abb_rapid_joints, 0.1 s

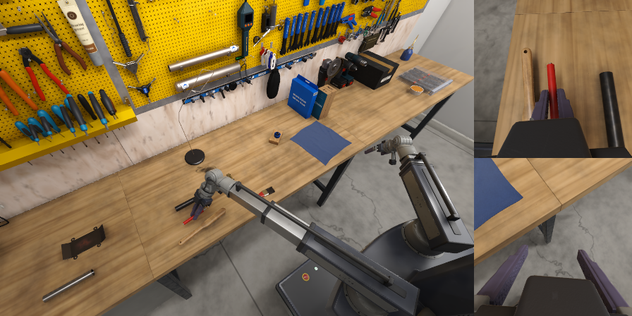R joints 40 8 8 0 -61 0, 456 -512 964, 37 -31 -88, -64 -77 1, 80. L joints 20 134 139 -34 -82 77, 667 539 977, -6 57 -82, 100 9 -1, 13. Torso joints 683. Camera 189 589 1930, 54 -33 -78, -54 -84 -1
T_ROB_R: MoveAbsJ [40.0,8.2,8.2,-0.2,-61.3,-0.5], vmax, fine, tool0;
T_ROB_R: g_MoveTo 79.5;
T_ROB_L: MoveAbsJ [20.3,133.5,139.1,-34.0,-81.8,77.4], vmax, fine, tool0;
T_ROB_L: g_MoveTo 13.0;
Set_torso [683.3];

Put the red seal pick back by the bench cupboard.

T_ROB_R: MoveAbsJ [40.0,8.3,8.3,-0.2,-61.3,-0.4], vmax, fine, tool0;
T_ROB_L: MoveAbsJ [24.9,138.6,144.1,-33.3,-78.6,73.0], vmax, fine, tool0;
T_ROB_L: g_MoveTo 0.2;
